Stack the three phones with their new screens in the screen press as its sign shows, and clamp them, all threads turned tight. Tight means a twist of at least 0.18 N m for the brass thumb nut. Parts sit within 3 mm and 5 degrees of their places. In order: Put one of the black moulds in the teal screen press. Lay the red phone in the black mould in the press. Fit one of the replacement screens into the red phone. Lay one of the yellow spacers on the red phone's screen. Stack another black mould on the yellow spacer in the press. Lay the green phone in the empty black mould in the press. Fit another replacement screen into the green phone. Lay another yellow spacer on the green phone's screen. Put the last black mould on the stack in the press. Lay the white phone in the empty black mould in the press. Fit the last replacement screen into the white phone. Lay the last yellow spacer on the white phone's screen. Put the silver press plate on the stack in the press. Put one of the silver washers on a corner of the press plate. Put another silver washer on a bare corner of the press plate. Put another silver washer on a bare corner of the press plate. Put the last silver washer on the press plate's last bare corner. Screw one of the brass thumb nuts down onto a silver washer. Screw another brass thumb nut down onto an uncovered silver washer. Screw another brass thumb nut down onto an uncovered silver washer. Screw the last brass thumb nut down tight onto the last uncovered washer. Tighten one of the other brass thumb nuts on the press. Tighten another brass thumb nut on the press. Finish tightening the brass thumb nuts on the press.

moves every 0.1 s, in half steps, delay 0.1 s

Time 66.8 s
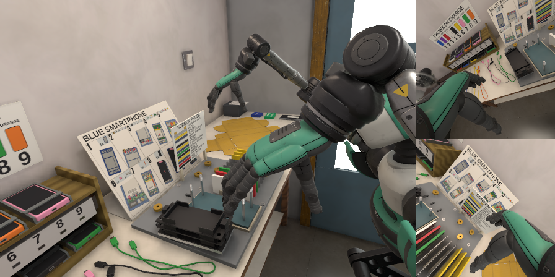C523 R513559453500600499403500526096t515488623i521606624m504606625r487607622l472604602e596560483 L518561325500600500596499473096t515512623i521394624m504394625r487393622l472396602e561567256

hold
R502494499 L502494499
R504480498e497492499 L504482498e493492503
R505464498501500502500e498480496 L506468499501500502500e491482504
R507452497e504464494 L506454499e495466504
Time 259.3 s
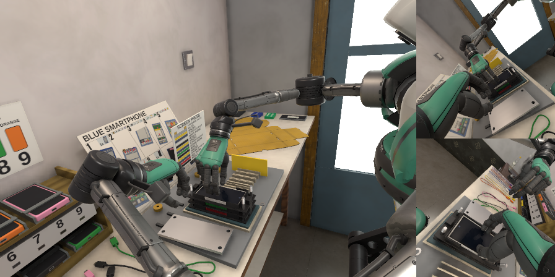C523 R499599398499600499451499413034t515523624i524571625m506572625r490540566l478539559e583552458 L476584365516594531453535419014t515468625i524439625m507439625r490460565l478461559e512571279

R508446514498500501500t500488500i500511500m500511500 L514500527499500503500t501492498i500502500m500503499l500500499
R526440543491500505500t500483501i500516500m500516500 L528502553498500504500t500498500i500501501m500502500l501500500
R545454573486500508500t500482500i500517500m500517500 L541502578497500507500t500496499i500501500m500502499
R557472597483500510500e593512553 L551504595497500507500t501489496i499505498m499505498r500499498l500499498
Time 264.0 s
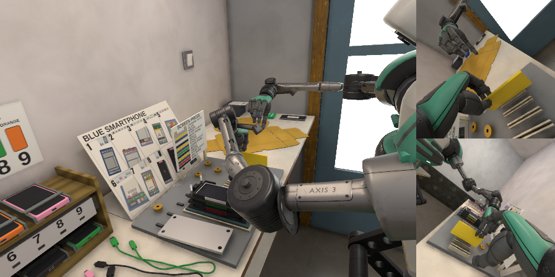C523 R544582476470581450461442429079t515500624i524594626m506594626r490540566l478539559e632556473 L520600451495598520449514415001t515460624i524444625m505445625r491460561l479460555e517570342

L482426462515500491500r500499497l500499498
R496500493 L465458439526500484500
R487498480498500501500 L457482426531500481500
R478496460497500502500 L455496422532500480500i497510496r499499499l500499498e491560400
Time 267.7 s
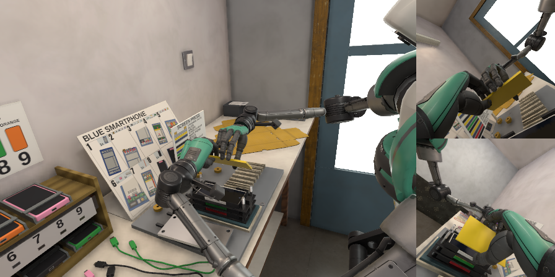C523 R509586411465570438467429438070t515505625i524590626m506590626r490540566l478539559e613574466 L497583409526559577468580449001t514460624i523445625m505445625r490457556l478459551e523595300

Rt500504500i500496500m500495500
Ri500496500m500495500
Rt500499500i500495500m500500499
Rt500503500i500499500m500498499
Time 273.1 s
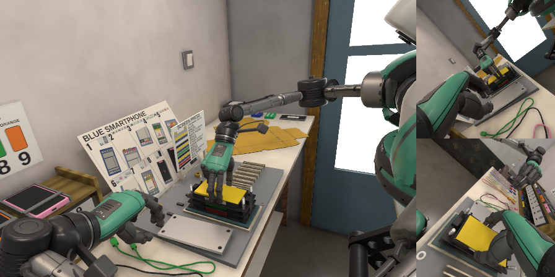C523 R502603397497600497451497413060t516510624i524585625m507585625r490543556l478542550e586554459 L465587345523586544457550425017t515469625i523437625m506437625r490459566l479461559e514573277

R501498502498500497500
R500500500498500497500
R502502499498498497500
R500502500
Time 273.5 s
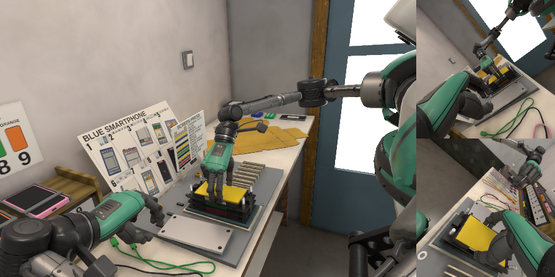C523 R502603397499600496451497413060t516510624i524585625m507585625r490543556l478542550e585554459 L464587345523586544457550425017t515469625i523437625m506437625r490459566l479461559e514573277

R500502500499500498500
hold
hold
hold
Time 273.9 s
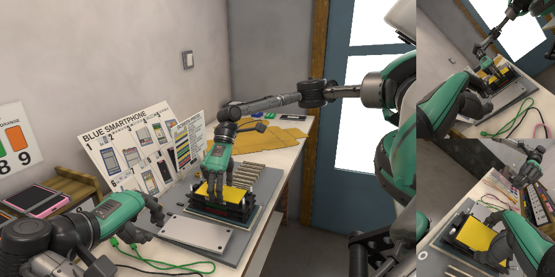C523 R502603397501600496452497413060t516510624i524585625m507585625r490543556l478542550e585555459 L464587345523586544457550425017t515469625i523437625m506437625r490459566l479461559e514573277

hold
R500502500
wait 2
Rt501518498i499491500m499491499
Rt501500500i500500501m500499500
Rt500499500i500501500m500501500
Rt500499500i500502500m500502500
Rt500499500m500502500
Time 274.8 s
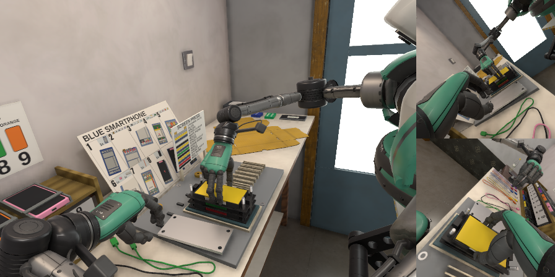C523 R502603397501600496452497412063t516507624i524586626m507586625r490543556l478542550e585555459 L464587345523586544457550425017t515469625i523437625m506437625r490459566l479461559e514573277

Rt500498500i500503500m500503500
Rt500493500i500506500m500506500r500498503l500499503
Rt499496500i500505500m500504500r500497504
Rt499498500i500501500m500501500r500498506l501498506
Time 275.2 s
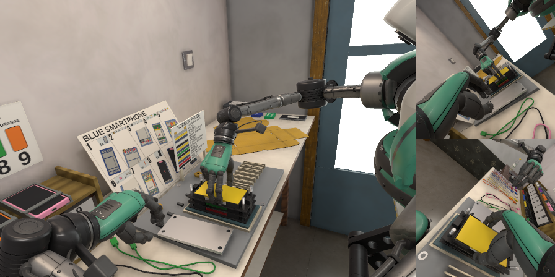C523 R502603397501600496452497412070t516505624i524590626m507589625r490542557l478542551e585555459 L464587345523586544457550425017t515469625i523437625m506437625r490459566l479461559e514573277

Rt499501500i500498500m500498500l501499503
Rl501498503
Rt500501500m500499500r500500502l501499503
Rr500500502
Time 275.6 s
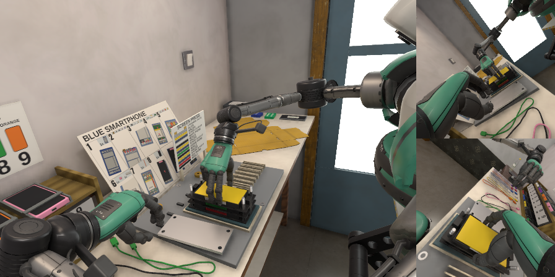C523 R502603397501600496452497413072t515503624i524590626m506590625r490540563l479539557e585555459 L464587345523586544457550425017t515469625i523437625m506437625r490459566l479461559e514573277

Rr500500502
Rr500500502l500500501
R502486499t500495500i500506500m500506500l500500501
R502462499t500490500i500510500m500510500
R491440489e485468495
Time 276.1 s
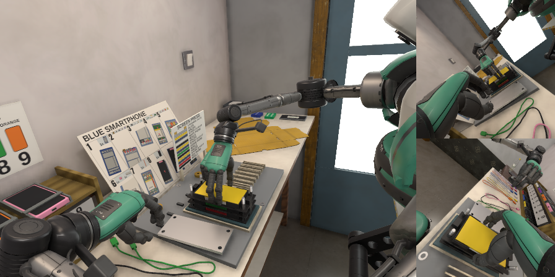C523 R502601397501600496452497413077t515501624i524593626m507593625r490540566l479539559e585554459 L464587345523586544457550425017t515469625i523437625m506437625r490459566l479461559e514573277

R473430472501498502500m500505500
R454442451503494501500
R436468434503492501500
R428500424504492502500 L500500500
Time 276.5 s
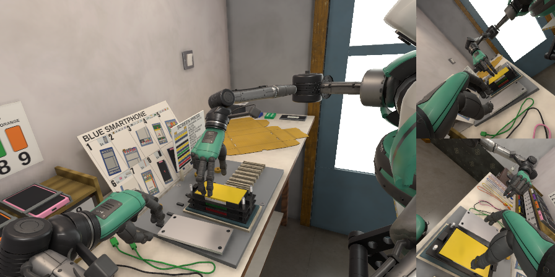C523 R495589390500600497454497411092t515493624i524600626m507600625r490540566l479539559e579548455 L465587345523586544457550425017t515469625i523437625m506437625r490459566l479461559e514573277

R428524424502494503500e433504414
R444550438502496503500e450516425
R465578463e474534450
R485588483501498502500e489540471
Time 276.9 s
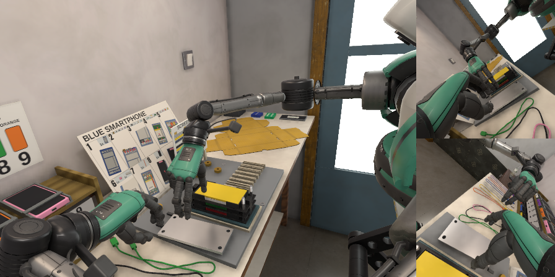C523 R482596376500600498458498409092t515493624i524600626m507600625r490540566l479539559e565549438 L464587345523586544457550425017t515469625i523437625m506437625r490459566l479461559e514573277

R495574496
R500546500
R500520500
hold
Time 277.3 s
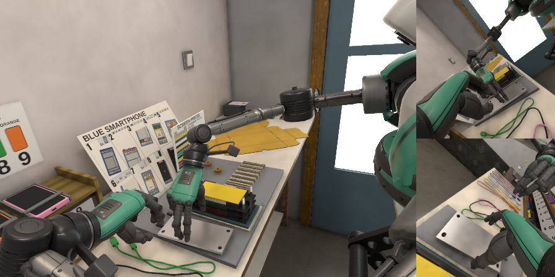C523 R481609375499600498458498409092t515493624i524600626m507600625r490540566l479539559e564556434 L465587345523586544457550425017t515469625i523437625m506437625r490459566l479461559e514573277

hold
hold
R501500502
hold
R501500502
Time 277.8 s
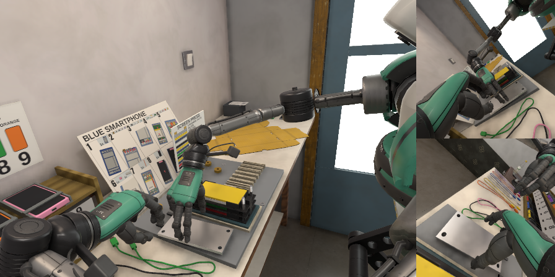C523 R481609375499600498458498409092t515493624i524600626m507600625r490540566l479539559e564556434 L465587345523586544457550425017t515469625i523437625m506437625r490459566l479461559e514573277

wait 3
R500512500
R500524500
R500528500
R502522499
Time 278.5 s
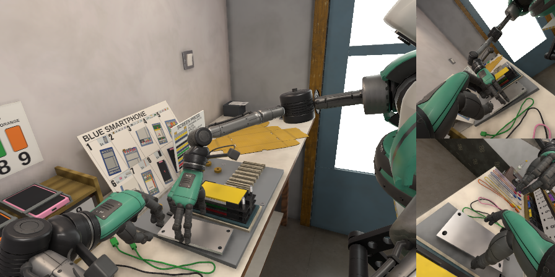C523 R481611375499600499458498409092t515493624i524600626m507600625r490540566l479539559e564558433 L465587345523586544457550425017t515469625i523437625m506437625r490459566l479461559e514573277

R500518500
R500516500
R500512500
hold
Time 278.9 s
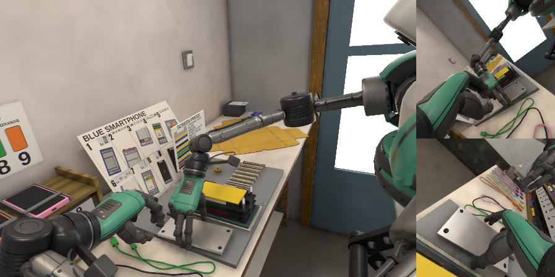C523 R481616375499600498458498409092t515493624i524600626m507600625r490540566l479539559e564560432 L465587345523586544457550425017t515469625i523437625m506437625r490459566l479461559e514573277

hold
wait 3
R500496500
hold
R502498499
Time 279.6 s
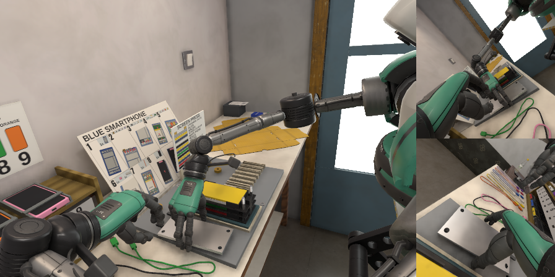C523 R481616375499600498458498409092t515493624i524600626m507600625r490540566l479539559e564560432 L465587345523586544457550425017t515469625i523437625m506437625r490459566l479461559e514573277

R502500499
hold
Rt500504500i500498500m500497500
Rt500506500i500496500m500495500
Ri500496500m500495500
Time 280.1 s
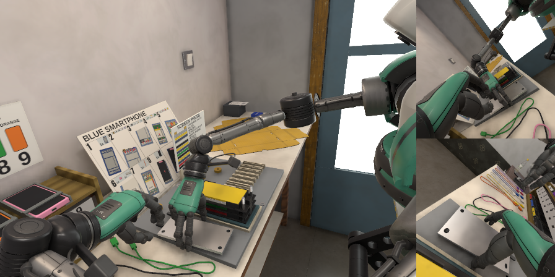C523 R481616375499600498458498409090t515494624i524600626m507599625r490540566l479539559e564560432 L465587345523586544457550425017t515469625i523437625m506437625r490459566l479461559e514573277

Rt500505500i500496500m500495500
Rt500505500i500496500m500495500
Rt500501500m500495500
Ri500500499m499500500
Rt500518501i499494501m500492500r500500499l500501499
Rt502538497i499485501m500484498r500500497l501500498
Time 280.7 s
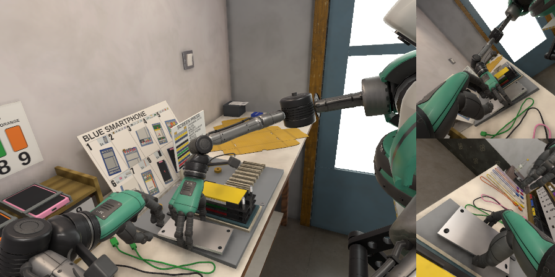C523 R481616375499600498458498409079t515499624i524593625m506593625r490540566l479539559e564560432 L465587345523586544457550425017t515469625i523437625m506437625r490459566l479461559e514573277

Rt503550491i498477500m500477496l501500497
Ri499476500m499476496r500500497l501500497
Ri498475499m499475496r500500497
Rl500500498
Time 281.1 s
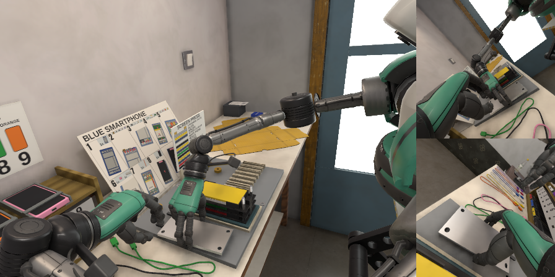C523 R481616375499600498458498409074t515504625i524593626m506593625r490540563l479539557e564560432 L465587345523586544457550425017t515469625i523437625m506437625r490459566l479461559e514573277

Rr500500497l500500498
hold
R500496500i499475499r500501497l500501498
R500476500
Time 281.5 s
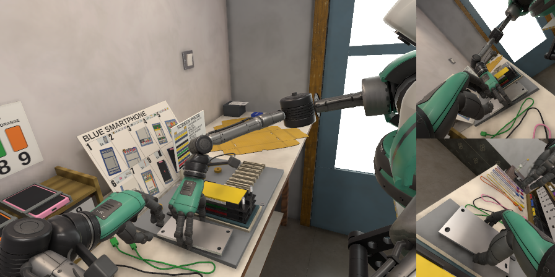C523 R481616375499600499458498409074t515504625i523593626m506593625r490540559l479539554e564560432 L465587345523586544457550425017t515469625i523437625m506437625r490459566l479461559e514573277

R500450500
R500422500t502547490m500475496r500501498l500501498e498460513
R503408501e498452513 L503498501
R507402507e504452518 L508496514497500502500
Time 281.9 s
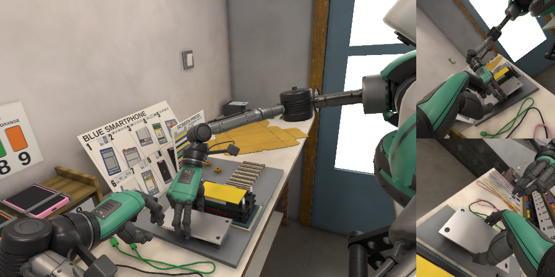C523 R481605375499600499458498409074t515503625i524593626m506593625r490541557l478541552e564556434 L464587345524586544457550425017t515469625i523437625m506437625r490459566l479461559e514573277

R517410520500502500500r500502499l500501499e514460531 L518494529493500504500
R539442549500504500500e535474561 L531492551489500505500
R560472576500508500500e558488584 L538488566485500507500
R574494591499508498500e575498592 L542488573486500508500
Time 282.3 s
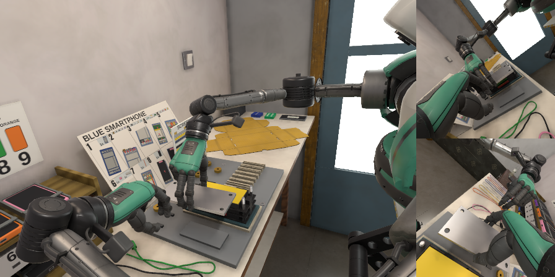C523 R486590381498600499457498410074t514503625i524593626m506593625r490543556l478542550e567548441 L469586352521589539455545422017t515469625i523437625m506437625r490459566l479461559e514574277

R572500587499508498500e578502581 L539488568486500508500
R556514564499506498500e561508557 L530494549490500506500
R533522538 L518494529
R515520517501502497500 L507496512498500501500
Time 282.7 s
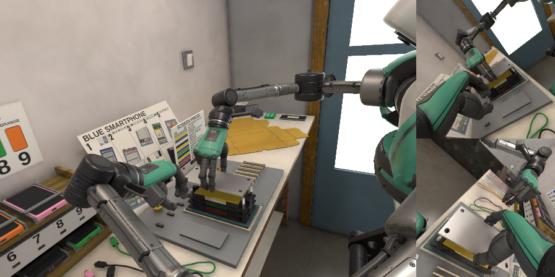C523 R499591397498600498452498412074t514503625i524593626m506593625r490543556l478542550e582548457 L475584364517594531453535419017t515469625i523437625m506437625r490459566l479461559e512574280

L502498503
hold
hold
R502506499
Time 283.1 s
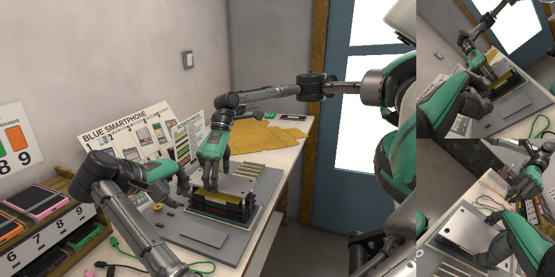C523 R500593398499600499451498413074t514503625i524593626m506593625r490543556l478542550e584549459 L476584365517594531453535419017t515469625i523437625m506437625r490459566l479461559e512574281

R502512499
R499516498499500498500
R500514500
hold
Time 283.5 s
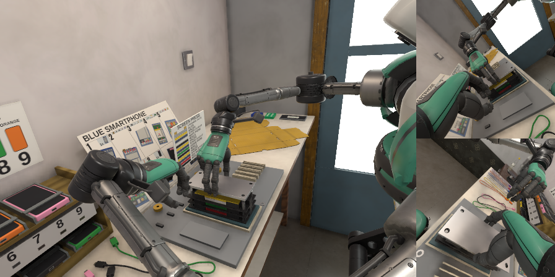C523 R500596398500600498451498413074t514503625i524593626m506593625r490543556l478542550e584550459 L476584365517594531453535419017t515469625i523437625m506437625r490459566l479461559e512574281

hold
hold
R500498500
R499502498
R499508498
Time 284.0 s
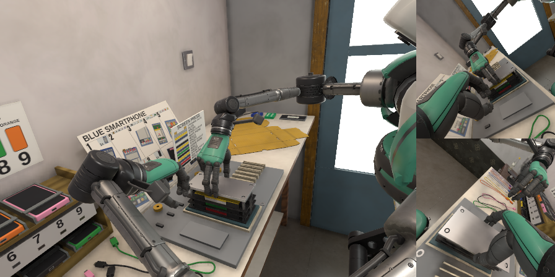C523 R500597398500600498451498413074t514503625i524593626m506593625r490543556l478542550e584551459 L476584365517594531453535419017t515469625i523437625m506437625r490459566l479461559e512574281

R502510499
R502510499
R502510499
R500510500
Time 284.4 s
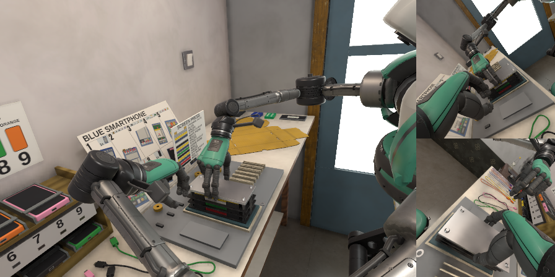C523 R500599398500600498451498413074t514503625i524593626m506593625r490543556l478542550e584552458 L476584365517594531453535419017t515469625i523437625m506437625r490459566l479461559e512574281

R500506500
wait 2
R502498499t503542494i499478500m499477497
Rt501520500i499490501m500490500
Rt500499500i500501500m501500500
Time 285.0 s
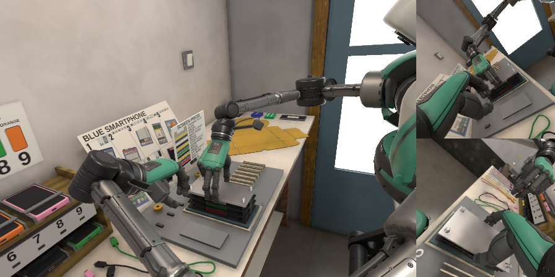C523 R500601398500600498451498413075t515503625i524593626m506593625r490543556l478542550e584553458 L476584365517594531453535419017t515469625i523437625m506437625r490459566l479461559e512574281

Rm500501500
Rt500499500i500502500m500502500
Rt500499500i500502500m500502500
Rt500498500i500504500m500504500
Rt500494500i500504500m500504500r500498504l500498504
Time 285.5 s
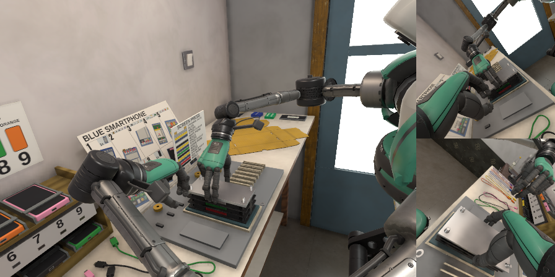C523 R500601398500600498451498413081t514500624i524596626m506596625r490543556l478542550e584553458 L476584365517594531453535419017t515469625i523437625m506437625r490459566l479461559e512574281

Rt500496500i500502500m500502500l500499503
Rt501498500i500499500m500499500r500498507l501498506
Rt501501500i500498500r500500504l501499502
Rm500499500r500500502l501498503
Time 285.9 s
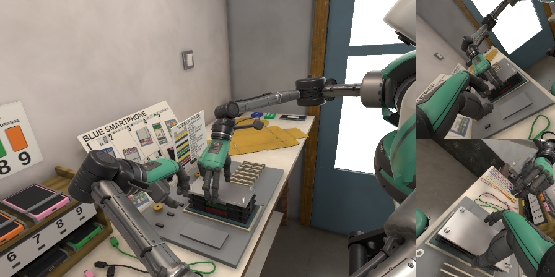C523 R500601398500600498451498413087t515495625i524598626m506598625r490541561l478540555e584553458 L476584365517594531453535419017t515469625i523437625m506437625r490459566l479461559e512574281

Rr500500502l501499503
hold
R501486502
R501466502r500500502
